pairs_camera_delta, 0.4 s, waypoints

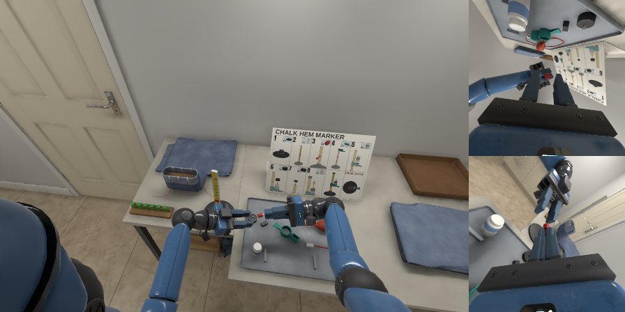R 121 208 801, -98 13 13, -16 -94 -30, 4. L 47 222 787, 92 9 39, -21 -71 67, 30. Base. Camera 1671, 0 -69 -72

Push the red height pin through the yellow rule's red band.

R: position x=-8 y=+2 z=-6 rotation rx=-0.9 ry=-2.3 rz=+2.6 grip=-1 | L: position x=-1 y=-1 z=+0 rotation rx=+0.0 ry=-0.2 rz=-0.1 grip=+3 | base forward=+0 left=+0 turn_left=+0.0
